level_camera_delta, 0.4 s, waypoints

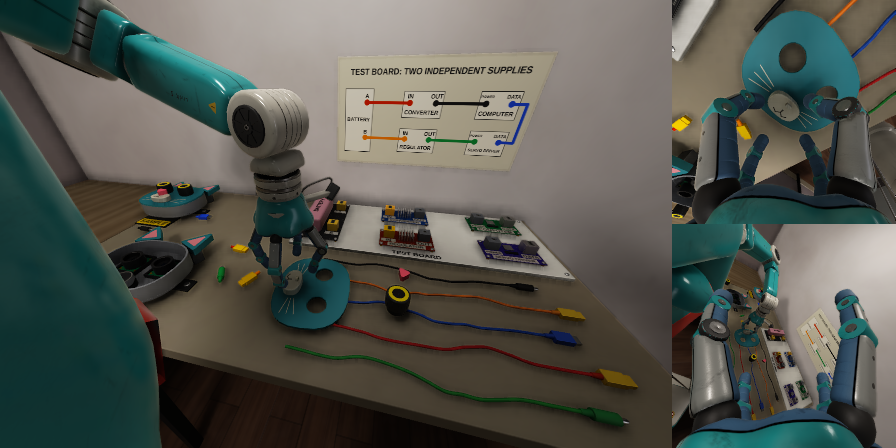R 230 -144 -21, -68 18 71, 74 11 67, 126, tips 0 -73 123, 72 0 123, 0 72 123, -72 0 123. L -75 250 283, 0 100 0, 99 0 -14, 59, tips 0 36 123, 36 0 123, 0 -36 123, -36 0 123. Base. Head 46 31. Camera 309, 0 52 85, 100 0 0

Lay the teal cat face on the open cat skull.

R500500500 L500533501500500500501i500500500m500500500 E501500
